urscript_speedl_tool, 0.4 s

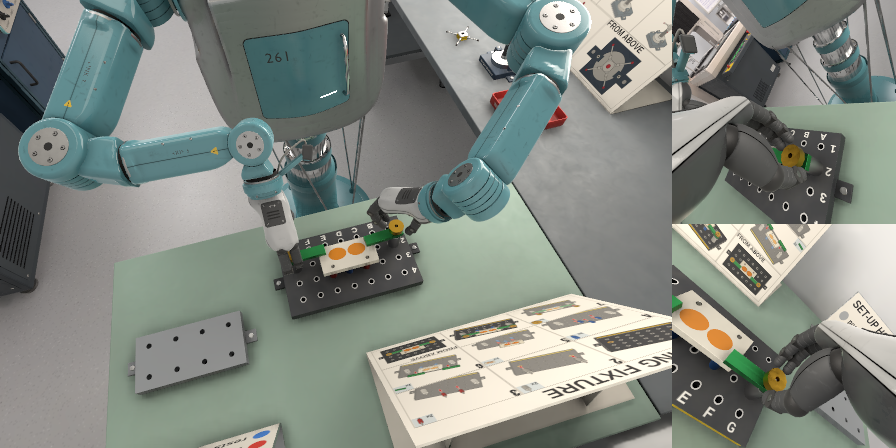R -113 623 305, -1 100 0, 23 0 -97, 34, tips 16 22 124, 24 71 125, 6 71 125. L 91 623 359, 1 100 0, 90 -1 -44, 35, tips 15 -21 125, 23 -71 125, 7 -71 126. Base. Camera 719, -4 86 50, 100 4 0

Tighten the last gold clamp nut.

speedl(in_tool([0.001, -0.002, -0.003, 0.01, 0.00, -1.73]), a=5) # right
rq_move(161) # right
set_thumb([0.000, 0.000, 0.000]) # right
set_index([0.000, 0.000, 0.000]) # right
set_middle([0.000, 0.000, 0.000]) # right
speedl(in_tool([-0.001, 0.002, -0.004, -0.01, 0.00, -1.72]), a=5) # left
rq_move(160) # left
set_thumb([0.000, -0.003, 0.000]) # left
set_index([0.000, 0.000, 0.000]) # left
set_middle([0.000, 0.000, 0.000]) # left
set_base([0.000, 0.000, 0.000])
